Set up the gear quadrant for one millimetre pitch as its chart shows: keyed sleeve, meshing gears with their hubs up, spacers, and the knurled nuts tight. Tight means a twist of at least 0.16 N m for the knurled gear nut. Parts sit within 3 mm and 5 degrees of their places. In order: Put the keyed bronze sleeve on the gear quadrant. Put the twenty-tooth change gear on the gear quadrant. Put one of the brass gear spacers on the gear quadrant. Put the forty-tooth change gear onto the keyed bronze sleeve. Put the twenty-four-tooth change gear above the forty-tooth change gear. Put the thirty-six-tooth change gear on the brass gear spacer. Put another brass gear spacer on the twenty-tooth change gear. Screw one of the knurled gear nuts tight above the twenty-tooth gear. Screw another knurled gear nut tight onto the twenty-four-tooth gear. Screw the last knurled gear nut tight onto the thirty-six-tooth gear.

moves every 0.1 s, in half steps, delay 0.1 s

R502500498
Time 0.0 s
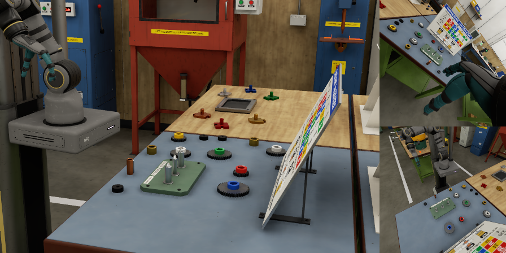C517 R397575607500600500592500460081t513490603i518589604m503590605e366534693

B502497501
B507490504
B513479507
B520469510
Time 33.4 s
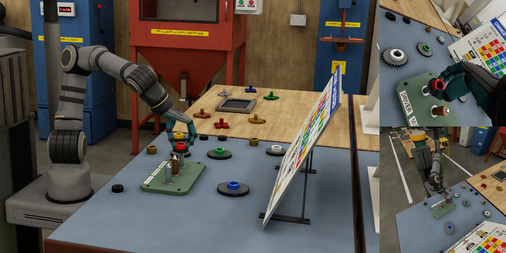C517 R496621600500600500599500517024t513522604i520558605m505558605e417572649

R500514498
R500514498
R498514498
R498514498
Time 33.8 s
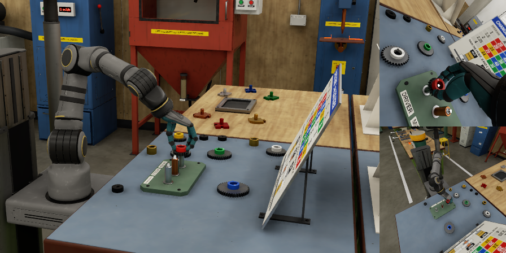C517 R496623600500600500599500516024t513522604i520559605m505558605e417572649

R498514498
R500514498
R500514498
R500514498
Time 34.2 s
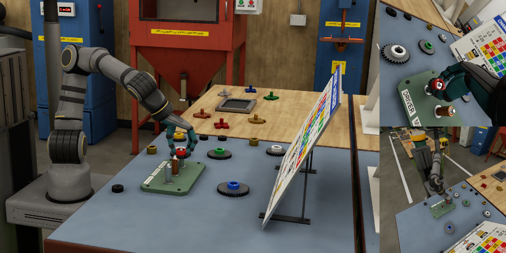C517 R496626600500600500599500517024t513522604i520559605m505558605e417572649

R500514498
R500514498
R498514498
R498514498
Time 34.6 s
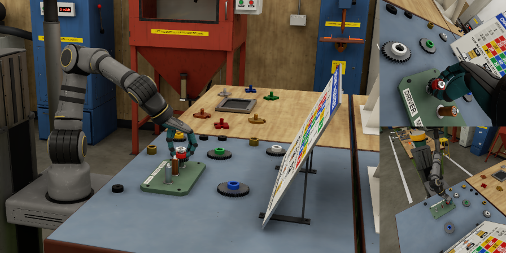C517 R496628600500600500599500516024t513522604i520559605m506558605e417571648

R498514498
R500514498
R500514498
R500512498
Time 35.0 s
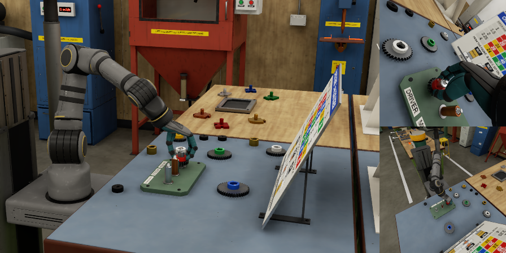C517 R496630600500600500599500517024t513522604i520559605m506558605e417571648

R500510498
R500508498
hold
hold
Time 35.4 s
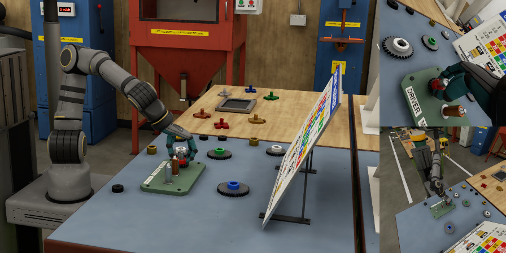C517 R496632600500600500599500516024t513522604i520559605m506558605e417571647

hold
R500500498
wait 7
Rt501513497i499493499m500493498
Rt500505499i500497499m500497499
R500502498t500499500i500501500m500501500
Rt500499500
Rt500499500i500502500m500502500
Rt500498500i500503500m500503500
Rt500494500i500506500m500506500
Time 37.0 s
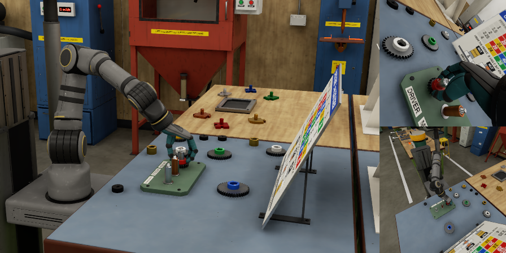C517 R496632600500600500599500516027t513520604i520560605m506559605e417571647

Rt500492500i499507500m500508500
Rt500494500i500504500m500509500
Ri500501500m500504500
Rm500500501
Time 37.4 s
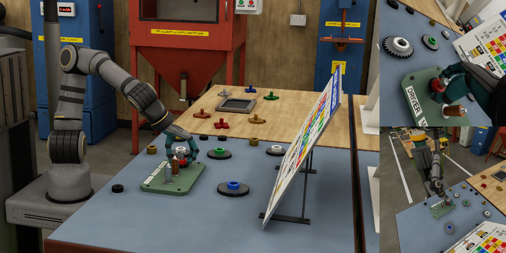C517 R496633600500600500599500516041t513514604i520567605m506567605e417571647

Rm500498500
R500496498
R500476498502498500500m500499500
R500456498502496500500
R500458500e490496490
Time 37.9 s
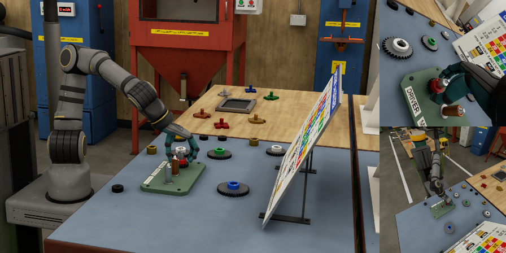C517 R496631600500600500599500517041t513513604i520566605m506566605e416571647

R500472500e479492480
R500488498500498500500e473490471
R500496498e472490466
Re474492467
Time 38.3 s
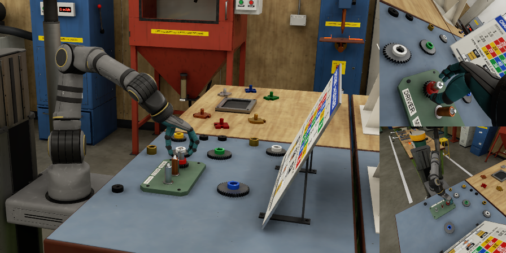C517 R496626600500600500598500518041t513513604i520566605m506566605e414570645

Re475494469
R500494502500498500500t500498500i500502500m500502500e477496471
R492464511500486500500e479498484
R478434529500474500500m500502500
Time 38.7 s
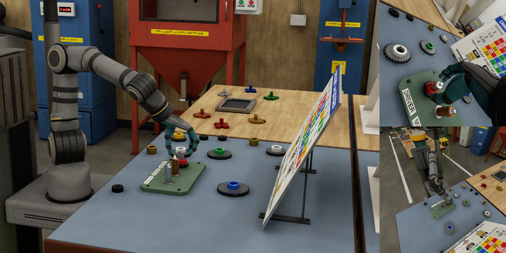C517 R496626600500600500598500519043t513512604i520567605m506567605e410569640

R454436563500458500500
R431460597500448500500
R417492619502444500500
R414514622502446502500
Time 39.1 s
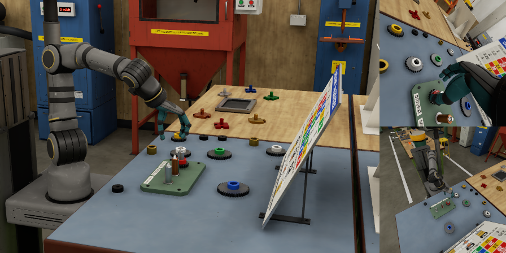C517 R488617610501600500591500540045t513511604i520568605m506568605e404570643

R423528606502454502500
R438536584502464502500e438524527
R459540557e453518514
R475538536
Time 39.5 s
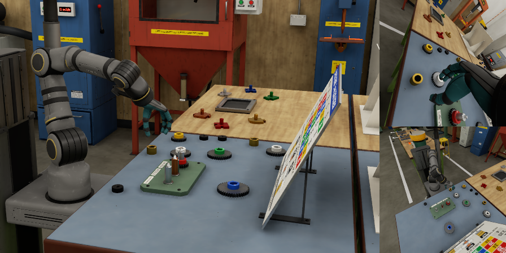C517 R476621627500600500579500561045t513511604i520568605m506568605e394574652

R488530518
R495522507
R500514502500498500500
hold
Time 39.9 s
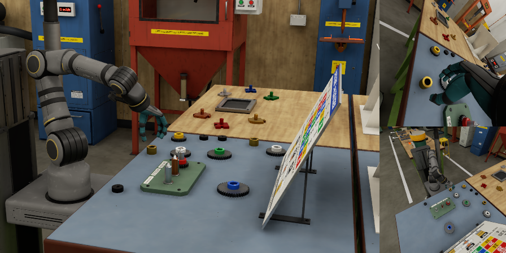C517 R474626630500600500577500563045t513511604i520568605m506568605e390576652

hold
R500500498
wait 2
R500510512
R497520526t500502500i500498500m500498500
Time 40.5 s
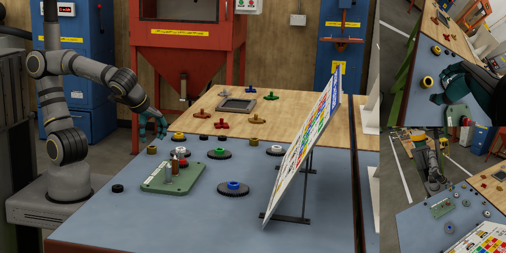C517 R474627630500600500577500564045t513511604i520568605m506568605e390576652

R496534530t500505500
R497542526t500502500m500498500
R499542514t500506500i500497500m500497500
R501536508t500499500i500499500m500499500
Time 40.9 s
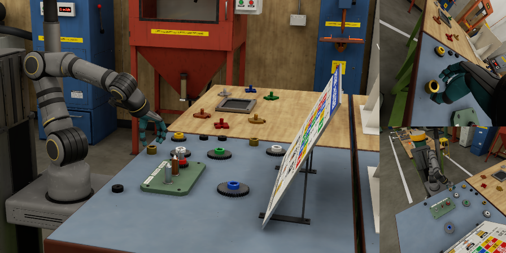C517 R473632635500600500577500564040t513514604i520566605m505566605e388577653

R500522502
R500512500i500501500
hold
Rt500502500i500497500m500497500
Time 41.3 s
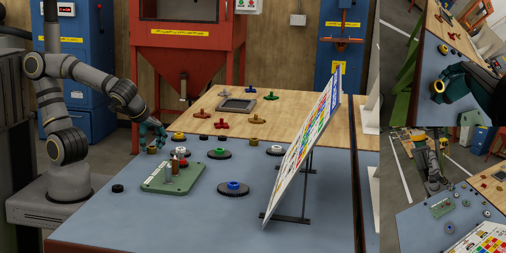C517 R473635636500600500577500564040t513513604i520566605m505565605e387577653

Rt500508500i500491500m500491500
Rt500507500i500493500m500493500
Rt500506499i499498499m500498499
Rt500511498i499496499m500496498
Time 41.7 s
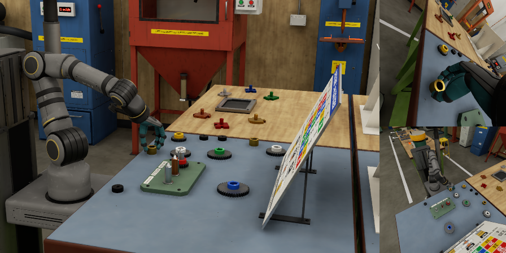C517 R473636636500600500577500564028t513518604i520559605m505559605e387577653

Rt501515497i499494499m500494498
Rt500510498i500494499m500495499
Rt501510498i500493499m500494499
Rt501511497
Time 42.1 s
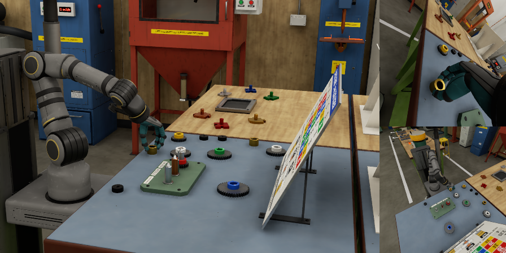C517 R473636636500600500577500564025t513521604i520559605m506559605e387577653

Rt501512497i499492499m499493498
hold
Rt501513497
Rm500493498
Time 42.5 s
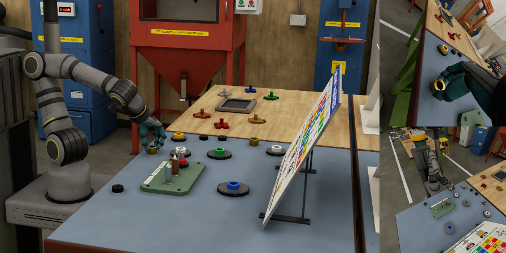C517 R473636636500600500577500564024t513521604i520558605m505558605e387577653

Ri499492498
Rt501514496e490494478
Rt501515496e480490454
Re472490434
Rt501516496e471492425
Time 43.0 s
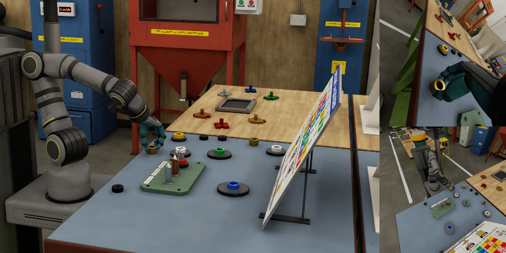C517 R473636636500600500577500564024t513521604i520558605m505557605e386576650

Ri499492498e472496422
Rm500492497e476498420
Rt502517495e478500421
Re482504421
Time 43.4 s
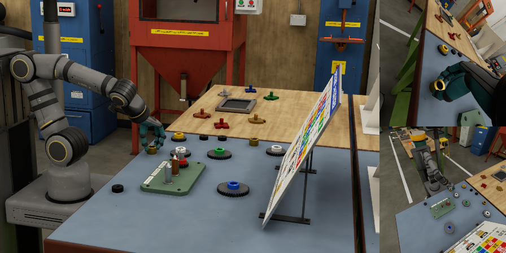C517 R473636635500600500577500564024t513521604i520558605m505557605e381575638

Re484506422
Re486510420
Re491512419
Re493516419
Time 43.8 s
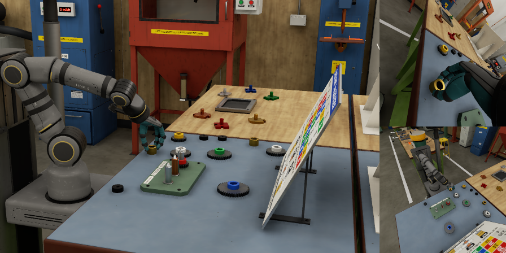C517 R473636635500600500577500564024t513521604i520558605m506557605e378576626

Re497520418
Re499524416
R502498498e502524421
R502482498500502500500e500520445
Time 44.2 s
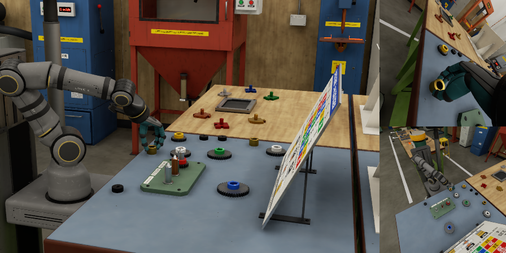C517 R473636635500600500577500564024t513521604i520558605m506557605e377579613

R503462496500506500500e497512475
R506438481500520500500e489506504
R510422457500536500500
R520426416500560500500e484498532
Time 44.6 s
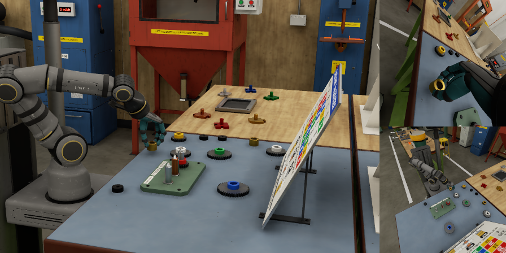C517 R473631635500600500579500561024t513521604i520558605m506557605e377581607

R526438381500578500500e490494535
R533454356500596500500e501484549
R535464342500606500500e518472566
R537470336500612500500e541460575
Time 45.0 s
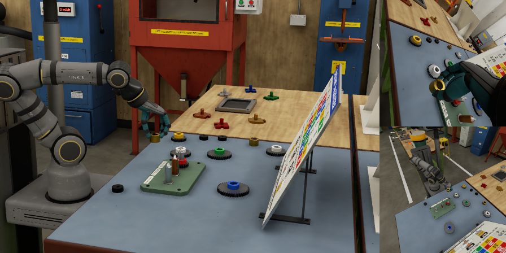C517 R477620619500600500596500527024t513521604i520558605m506557605e375580612

R537474332498612500500e564454573
R537476336498604500500e583454558
R533482345498594502500e592460541
R529490365498574500500
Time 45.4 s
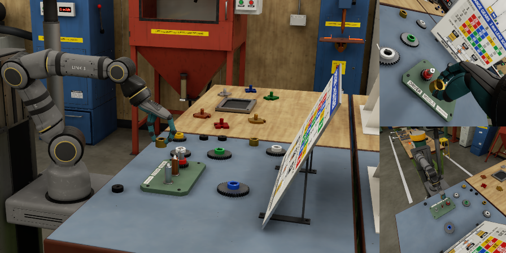C517 R483616593500600501595501468024t513521604i520558605m506557605e383574623

R525498389498556500500
R517510420498536500500
R512518447
R507522471
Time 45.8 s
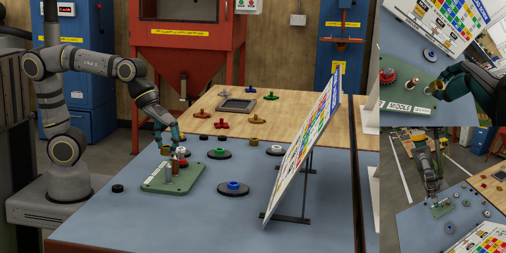C517 R487615575500600501578501437024t513521604i520558605m506557605e396570626

R505518487
hold
hold
hold
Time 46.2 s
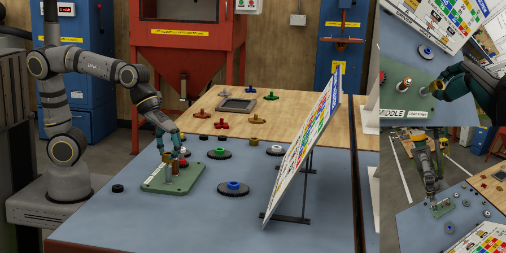C517 R488618571500600500576500435024t513521604i520558605m506557605e399569626

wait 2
R500502498
R502506498
R502510498t502516495i498491497
R502512498
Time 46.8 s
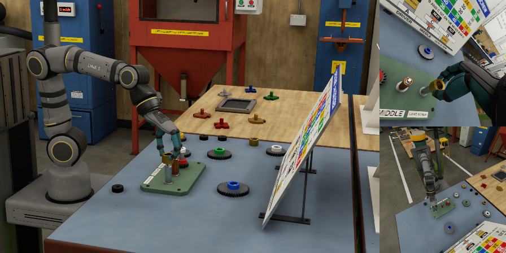C517 R488618571500600500576500435024t513521604i520558605m506557605e399569626

R502512498
R502512498
R500514498
R500514500
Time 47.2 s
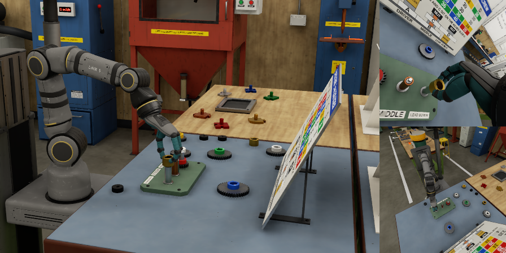C517 R488620571500600500576500435024t513521604i519558605m506557605e399569626

R500514500
R502514500
R500514498
R500514498
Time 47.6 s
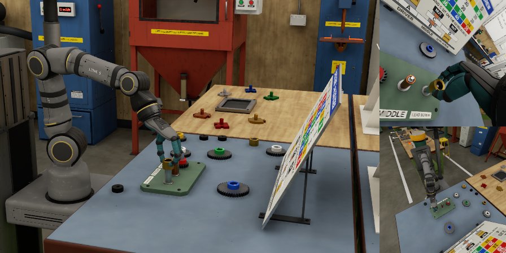C517 R488623571500600500576500435024t514521604i519558605m506557605e399569626

R500514498
R500514498
R500514498
R500514498
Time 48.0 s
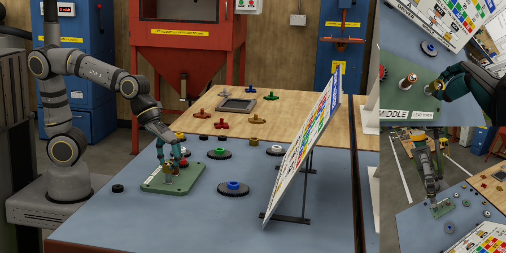C517 R488625571500600500576500435024t514521604i519558605m506557605e399569626

R500514500t500517496i500491498m499493498
R500514500
R502514500
R502514498
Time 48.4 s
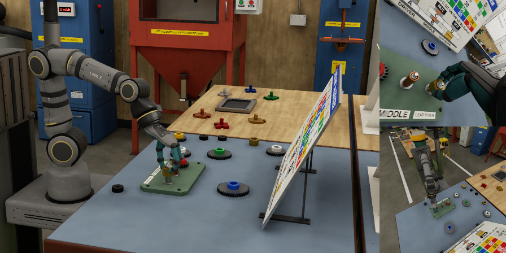C517 R488627571500600500576500435024t513521604i520558605m505557605e400569626

R500514498
R500514498
R500514498
R500516498
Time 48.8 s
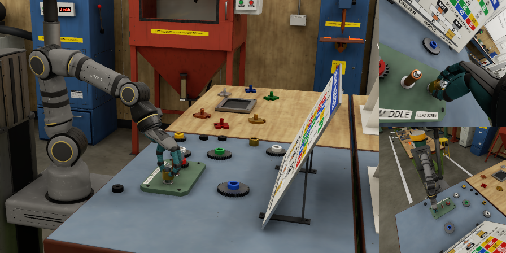C517 R488630571500600500576500435024t513521605i521558605m505557605e400569626

R500514498
R500512498
R500508498
hold
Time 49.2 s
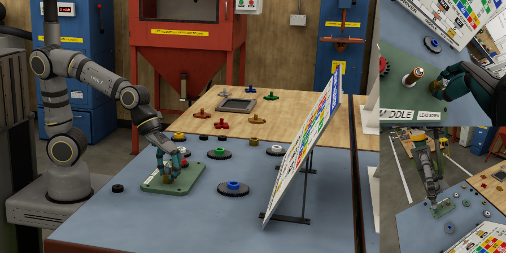C517 R488632571500600500576500435024t513521605i521558605m505557605e401569626

hold
hold
R500500498
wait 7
Rt500512497i499494499m500495499
R500502498t500503500i500498500m500499500
R502504498t500499500i500501500m500501500
Rt500499500i500501500m500501500
Rt500498500i500502500m500502500
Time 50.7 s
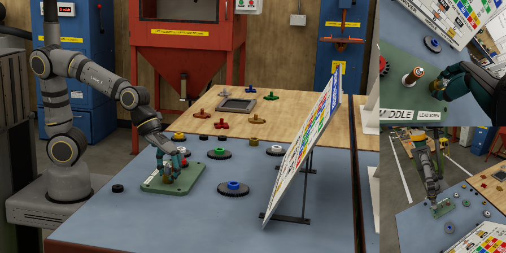C517 R488632571500600500576500435027t513519605i521559605m505558605e401569626

Rt500498500i500503500m500503500
R500500500t500494500i500506500m500506500
Rt500493500i499506500m500507500
Rt500495500
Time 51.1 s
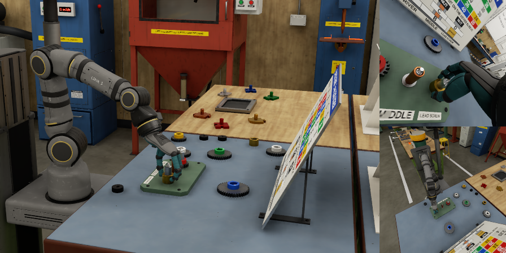C517 R488633571500600500576500435035t513516605i521563605m505562605e401569626

hold
Rm501501500
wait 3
R502492498
R502472500500498500500
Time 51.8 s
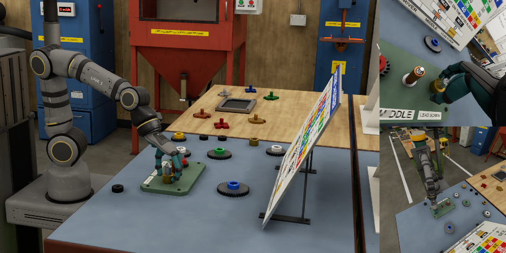C517 R488632571500600500576500435042t513512605i520566605m506566605e401569626

R506446499500496500500t500498500i500502500m500502500
R521418494500490500500
R545408488500486500500i500502500
R588430478500478500500
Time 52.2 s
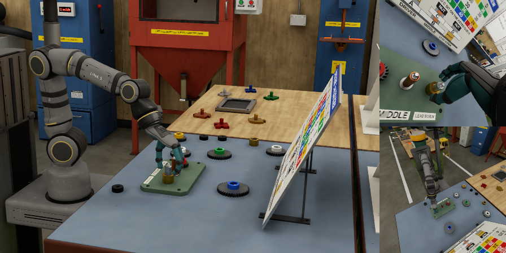C517 R489626571500600500577500436044t513511605i520567605m506567605e400569625

R626462468500474500500
R649496463500472500500
R651516463498472500500
R632532468498478498500
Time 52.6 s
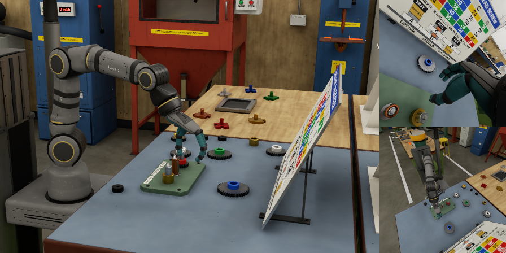C517 R505617567499600501584501446046t513510605i520568605m506568605e419569624

R607540473498482498500
R573544481
R543540488
R522532492
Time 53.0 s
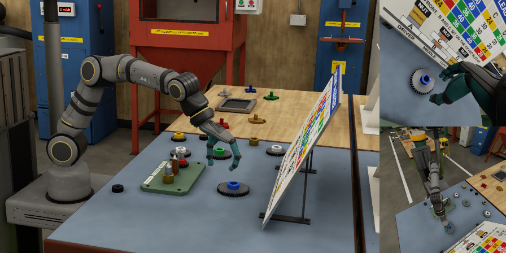C517 R524622562499600500590501456046t513510605i520568605m506568605e438575621

R507522495
hold
R500506498
hold
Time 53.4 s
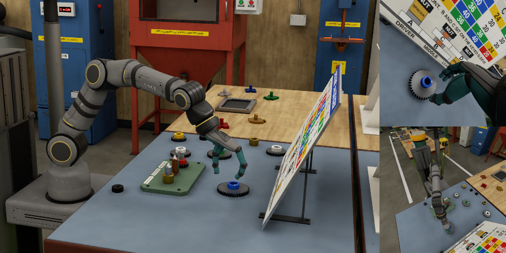C517 R526627561499600500590500457046t513510605i520568605m506568605e441577620

hold
R512508510
R523518519t500503500i500498500m500498500
R527532521t500507499i500497500m500497499
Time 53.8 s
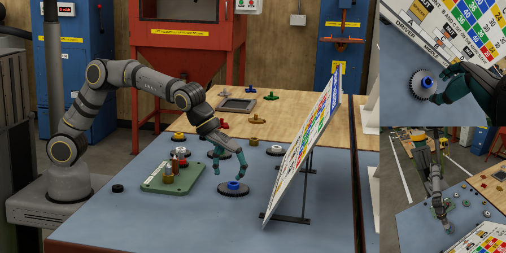C517 R527627562500600500590500456046t513510605i520568605m506568605e441577620

R521542516t500502500i500498500m500498500
R514542511t500507499i500496500m500496499
R507536505t500498500i500499500m500500501
Ri500501500m500501500
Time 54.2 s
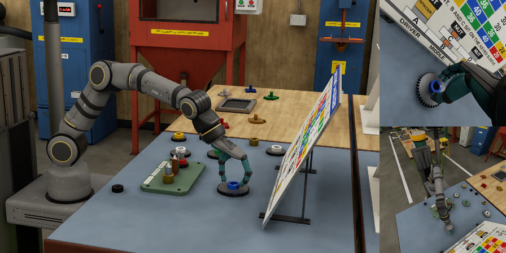C517 R530634565500600500590500456037t513516604i520565605m506564605e443578620

R500512500i500501500
Ri500501500
Rt500503500i500497500m500497500
Rt500509500i500491500m500491500
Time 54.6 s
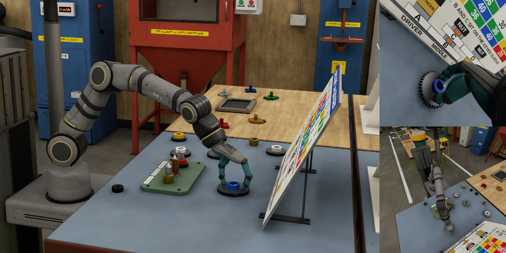C517 R531636565500600500590500456041t513513604i520566605m506566605e444578620

Rt500512500i500488500m500488500
Rt500506500i500493500m500494500
Rt501509498i499496499m499497499
Rt502519494i498492497m499493496
Rt503526490i498489496m499490495
Rt503525491
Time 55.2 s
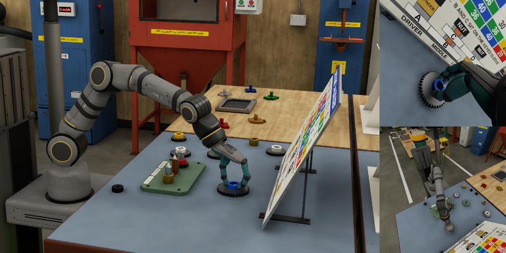C517 R530636565500600500590500456025t513521604i520558605m505558605e444578620

Rt503526491i499486496m500488496
Rt503525491
hold
hold
R500482498502500498500
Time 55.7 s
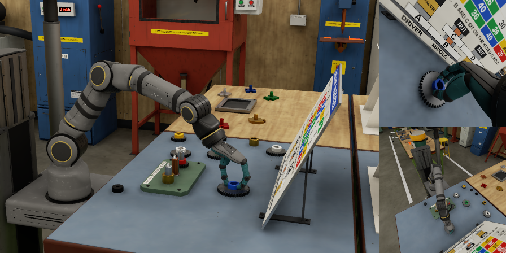C517 R530636565500600500590500457023t512522604i521557605m505557605e444578620

R500462500
R496432501
R487410506
R455404522500502500500
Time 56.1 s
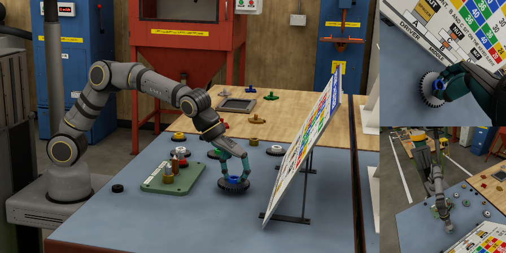C517 R530630565500600501590500457023t512522604i521557605m505557605e443578620

R419412542500504500500
R385434558
R368454567500504500500
R367472569
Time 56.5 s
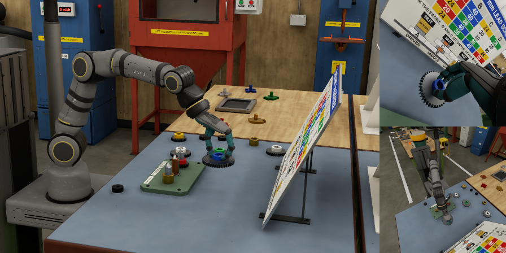C517 R518617572501600500589500455023t512522604i521557605m505557605e431572624

R374482566
R392494557502502502500
R412502547
R439510533
